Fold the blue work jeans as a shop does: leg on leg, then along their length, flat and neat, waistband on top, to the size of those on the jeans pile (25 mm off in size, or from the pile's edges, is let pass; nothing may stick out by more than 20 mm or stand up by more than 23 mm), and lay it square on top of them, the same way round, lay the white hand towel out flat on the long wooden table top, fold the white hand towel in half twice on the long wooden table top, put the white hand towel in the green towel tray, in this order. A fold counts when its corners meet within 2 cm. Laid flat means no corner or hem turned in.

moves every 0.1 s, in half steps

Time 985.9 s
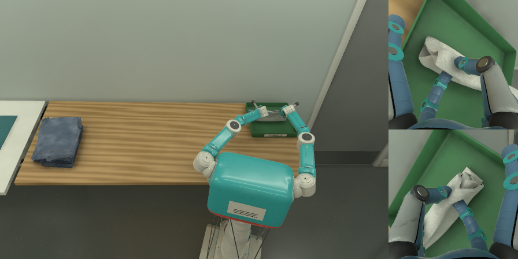C545 R677882680515568572489573433006t500488622i575500622m500508620r425500622e678843570 L633883679515565574511424564005t500511622i575500622m500492621r424500622e570842592

R500494498 L498494498502500500500
R500490500504498500500 L498490500
R498486502506498499500 L498486504504498500500
R500486504510500499500 L500484504508498499500
R501486508514500499500 L499484508512500499500
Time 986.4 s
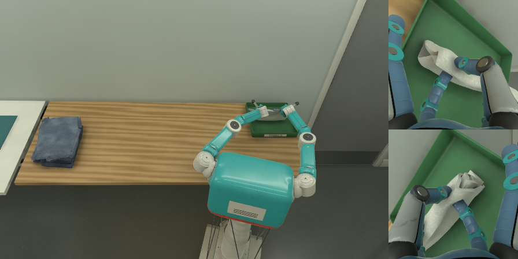C545 R677879682515564576490577437006t500488622i575500622m500508620r425500622e680842569 L633881680515562577510421561005t500511622i575500622m500492620r424500622e570842592

R499488510516500498500 L497486512514500497500
R499490510516500498500 L499490512514500497500
R499492510514498497500 L499492510512500499500
R499494508512498497500 L499494508510500499500
R499496506508500499500 L499496506
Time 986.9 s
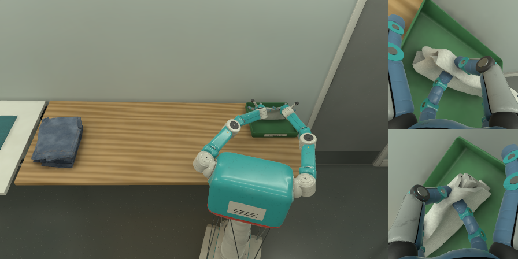C545 R677878685515554583492584447006t500488622i575500622m500507620r425500622e681843569 L633879684516553583508415553005t500511623i575500622m500492620r424500622e569842593

L498496502504500500500
hold
hold
hold
hold
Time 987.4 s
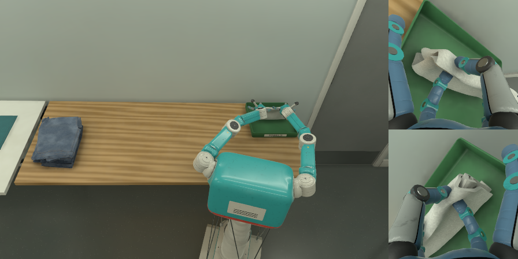C545 R677878685515553583491585447006t500488622i575500622m500507620r425500622e681844569 L633879684516553584508415552005t500511623i575500622m500492620r424500622e569842593

hold
hold
hold
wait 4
R500498498
R500502498502500500500 L500498498
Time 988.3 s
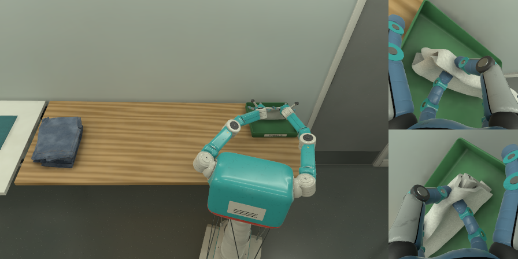C545 R677878685515553583491585448006t500488622i575500622m500507620r425500622e681844569 L633879684516553584508415552005t500511623i575500622m500492620r424500622e569842593

R500504498 L500502498
R500506498504500498500 L500506498502500500500
R500508496 L500508498504500500500
R500510496504500500500 L500510496504500500500
R500508496 L500510496
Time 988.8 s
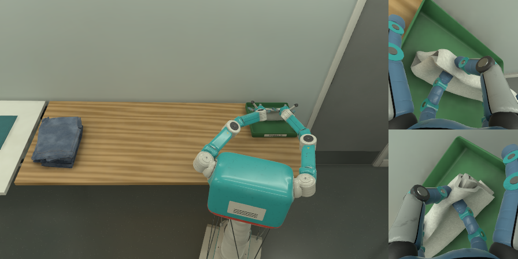C545 R677881685516551585492586450006t500488622i575500622m500507620r425500622e682845569 L633882684516551585508414550005t500511623i575500622m500492620r424500622e569844593

R500508496 L498508496
R499508494498502500500 L499506494498500500500
R501508492 L499506492
R501506490498500500500 L499506490498500500500
R501504492 L499504492498500500500
